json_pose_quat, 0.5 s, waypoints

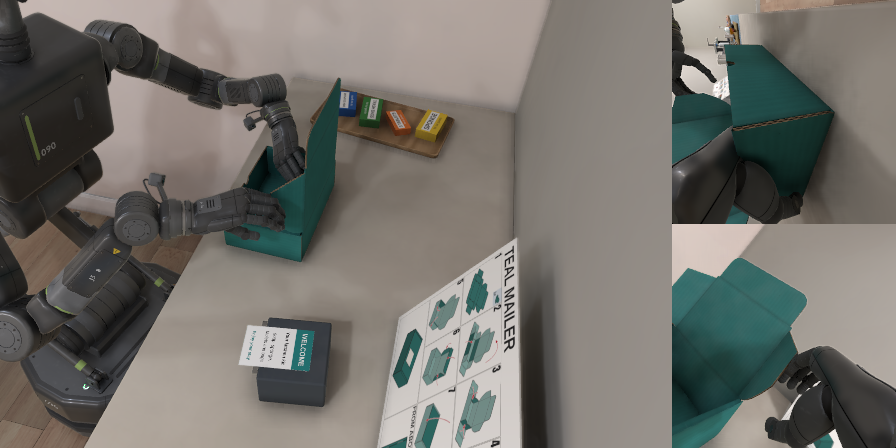R 569 5 948, 52 44 -73, 56 48 68, 45, tips 15 17 124, 22 77 125, 4 76 125, -13 77 122, -28 80 109. L 509 289 826, 74 17 -65, -17 98 5, 44, tips 15 -17 124, 21 -77 125, 4 -77 125, -12 -77 122, -28 -79 109. Base. Camera 978 -587 1674, -29 64 -71, 89 45 4
{"right": {"position": [0.569, 0.005, 0.948], "rotation": [0.155, 0.391, 0.845, 0.331], "gripper": 0.045, "thumb": [0.015, 0.017, 0.124], "index": [0.022, 0.077, 0.125], "middle": [0.004, 0.076, 0.125], "ring": [-0.013, 0.077, 0.122], "little": [-0.028, 0.080, 0.109]}, "left": {"position": [0.509, 0.289, 0.826], "rotation": [0.416, -0.068, 0.905, 0.061], "gripper": 0.044, "thumb": [0.015, -0.017, 0.124], "index": [0.021, -0.077, 0.125], "middle": [0.004, -0.077, 0.125], "ring": [-0.012, -0.077, 0.122], "little": [-0.028, -0.079, 0.109]}, "base": [0.000, 0.000, 0.000]}

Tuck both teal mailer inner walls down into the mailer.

{"right": {"position": [0.550, 0.042, 0.952], "rotation": [0.106, 0.304, 0.896, 0.307], "index": [0.022, 0.078, 0.126], "middle": [0.004, 0.077, 0.125]}, "left": {"position": [0.511, 0.287, 0.814], "rotation": [0.440, -0.069, 0.893, 0.065], "thumb": [0.015, -0.018, 0.125]}}
